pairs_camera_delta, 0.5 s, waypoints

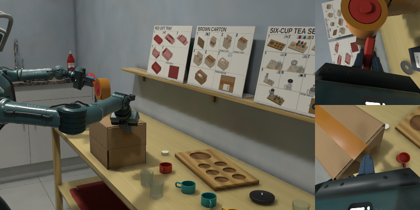R -124 113 1569, 10 62 78, 98 5 -17, 0. L -322 -116 1928, 96 26 -2, -21 82 54, 22. Base. Camera 616, 1 -98 -21

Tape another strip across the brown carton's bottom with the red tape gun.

R: position x=+0 y=+0 z=+0 grip=+2 | L: position x=-14 y=+16 z=+28 rotation rx=-3.9 ry=+0.4 rz=-2.0 grip=-22 | base forward=+0 left=+0 turn_left=+0.0
